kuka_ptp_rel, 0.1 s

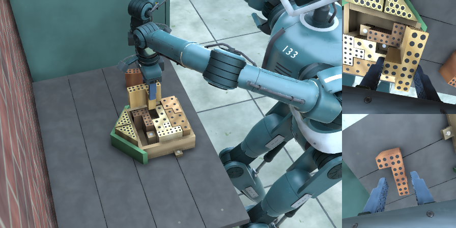R joints 94 52 -96 96 -88 88 -132, 487 -265 118, 0 0 -100, 7 100 0, 41. L joints 113 -7 -119 65 -54 74 72, 487 -78 156, 0 0 -100, 18 -98 0, 50. Torso joints 369. Base. Camera 588 954 1147, -11 -68 -73, -99 16 0

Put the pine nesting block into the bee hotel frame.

L: PTP_REL {A1 -0.19, A2 -0.05, A3 -0.10, A4 0.06, A5 -0.12, A6 -0.22, A7 0.08}
L: GRIP(40.7)
